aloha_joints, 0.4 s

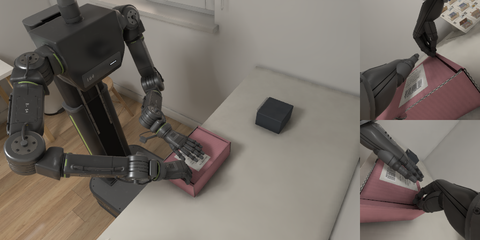R joints 76 45 -102 88 106 -18 -31, 574 -118 886, 14 21 -97, 55 80 25, 0, tips 12 45 101, 22 42 104, 3 43 104, -10 42 102, -23 44 92. L joints 15 2 -48 98 -34 -64 54, 521 -42 863, 43 -4 -90, -90 2 -43, 24, tips 47 -87 62, 22 -118 84, 4 -129 85, -15 -122 82, -34 -103 71. Torso joints 754. Base. Camera 920 -484 1665, -47 53 -71, 80 59 -9
[0.263, 0.028, -0.834, 1.716, -0.595, -1.117, 0.934, 0.30, 0.047, -0.087, 0.062, 0.022, -0.118, 0.084, 0.004, -0.129, 0.085, -0.015, -0.122, 0.082, -0.034, -0.103, 0.071, 1.322, 0.793, -1.783, 1.536, 1.843, -0.319, -0.538, 0.00, 0.012, 0.045, 0.101, 0.022, 0.042, 0.104, 0.003, 0.043, 0.104, -0.010, 0.042, 0.102, -0.023, 0.044, 0.092, 0.754, 0.000, 0.000, 0.000]

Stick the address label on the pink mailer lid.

[0.266, 0.032, -0.838, 1.620, -0.588, -1.047, 0.985, 0.30, 0.047, -0.087, 0.063, 0.022, -0.121, 0.081, 0.004, -0.128, 0.086, -0.015, -0.122, 0.082, -0.034, -0.103, 0.071, 1.313, 0.787, -1.777, 1.525, 1.850, -0.322, -0.548, 0.00, 0.008, 0.039, 0.103, 0.022, 0.044, 0.104, 0.003, 0.044, 0.105, -0.010, 0.043, 0.102, -0.023, 0.044, 0.092, 0.754, 0.000, 0.000, 0.000]
